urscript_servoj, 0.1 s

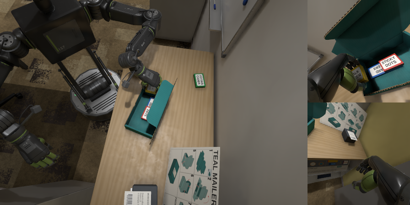R joints 73 57 -47 98 63 -82 27, 562 -316 963, 9 0 -100, 99 9 9, 35, tips 15 21 124, 21 72 125, 4 72 125, -12 72 122, -27 74 109. L joints 93 37 -84 99 54 -102 92, 557 203 913, 3 3 -100, -80 -60 -5, 51, tips 15 -10 124, 21 -76 126, 4 -77 125, -13 -77 122, -27 -76 109. Torso joints 291. Base. Camera 849 -49 1689, -27 26 -93, 61 79 4
servoj([1.2690, 0.9883, -0.8128, 1.7191, 1.0966, -1.4395, 0.4740]) # right
rq_move(161) # right
set_thumb([0.015, 0.021, 0.124]) # right
set_index([0.021, 0.072, 0.125]) # right
set_middle([0.004, 0.072, 0.125]) # right
set_ring([-0.012, 0.072, 0.122]) # right
set_little([-0.027, 0.074, 0.109]) # right
servoj([1.6222, 0.6483, -1.4611, 1.7329, 0.9343, -1.7824, 1.6125]) # left
rq_move(119) # left
set_thumb([0.015, -0.010, 0.124]) # left
set_index([0.021, -0.076, 0.126]) # left
set_middle([0.004, -0.077, 0.125]) # left
set_ring([-0.013, -0.077, 0.122]) # left
set_little([-0.027, -0.076, 0.109]) # left
set_torso([0.291])
set_base([0.000, 0.000, 0.0000])

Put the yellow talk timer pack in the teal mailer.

servoj([1.2604, 0.9926, -0.8134, 1.7246, 1.0949, -1.4315, 0.4772]) # right
set_thumb([0.015, 0.022, 0.124]) # right
set_ring([-0.012, 0.073, 0.122]) # right
servoj([1.6195, 0.5415, -1.4822, 1.6088, 0.9187, -1.6706, 1.5216]) # left
rq_move(159) # left
set_thumb([0.014, -0.027, 0.122]) # left
set_index([0.021, -0.068, 0.125]) # left
set_middle([0.004, -0.072, 0.124]) # left
set_ring([-0.012, -0.076, 0.121]) # left
set_little([-0.026, -0.074, 0.109]) # left
set_torso([0.294])
set_base([0.000, 0.000, -0.0003])
